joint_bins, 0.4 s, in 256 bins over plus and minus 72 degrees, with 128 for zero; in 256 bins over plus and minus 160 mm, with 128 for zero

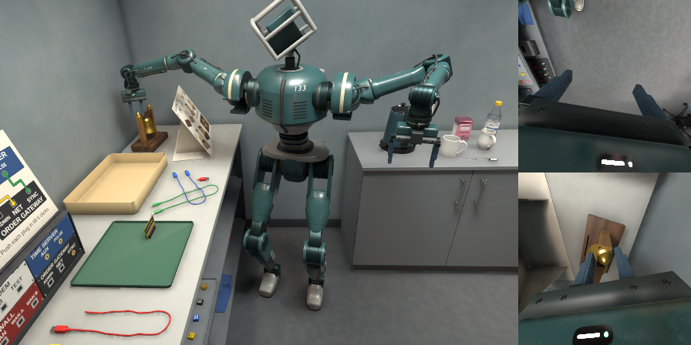R joints 53 123 -90 51 -54 79 -114, -11 -792 196, 0 -1 -100, 62 -79 1, 35. L joints 34 113 -30 119 110 -86 16, 295 454 237, 0 0 -100, 0 100 0, 110. Torso joints 380. Base. Camera 1346 329 750, -82 -30 -49, -32 95 -4

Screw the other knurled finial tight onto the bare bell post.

133 128 129 128 122 131 80 53 128 128 128 128 128 128 128 255 128 128 128 128
